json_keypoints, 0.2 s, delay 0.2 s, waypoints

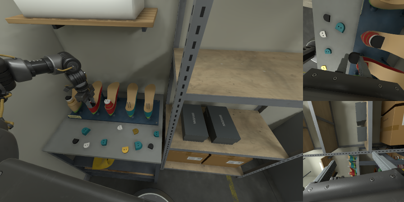R 75 -215 -26, 99 9 10, 11 -11 -99, 110. L 515 502 201, 0 0 -100, 100 10 0, 30. Base. Camera 127 19 749, 67 16 -73, 23 -97 0
{"right": {"points": [-43.8, -226.1, -38.0, 67.6, -207.5, 38.6, 82.4, -222.3, -89.7]}, "left": {"points": [514.2, 502.5, 321.0, 539.3, 504.5, 201.1, 489.9, 499.6, 201.0]}, "base": [0.0, 0.0, 0.000]}

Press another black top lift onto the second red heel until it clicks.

{"right": {"points": [-43.6, -224.8, -38.0, 68.1, -207.2, 38.5, 82.7, -222.1, -89.8]}, "left": {"points": [576.9, 439.0, 325.0, 600.3, 442.5, 205.0, 553.8, 435.3, 205.0]}}
